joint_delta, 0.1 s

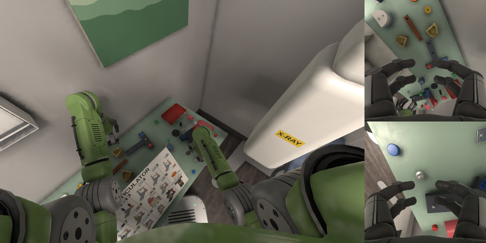R joints -10 -42 82 42 30 -98 11, 395 -139 849, 0 0 -100, 87 49 0, 36, tips 18 -26 130, 18 26 131, -18 26 131, -18 -26 130. L joints 14 -30 96 47 120 148 -65, 451 291 1063, 1 0 -100, 99 16 0, 37, tips 18 26 130, 18 -26 131, -18 -26 130, -18 26 130. Torso joints 824. Base. Head -7 56. Camera 103 -8 1659, 56 -7 -83, -12 -99 0

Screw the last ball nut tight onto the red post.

R504486489517496510427501t500500500i500500500m500500500r500500500 L500501499500500500500499t500499499i500501499m500501500r500500500 B500500500
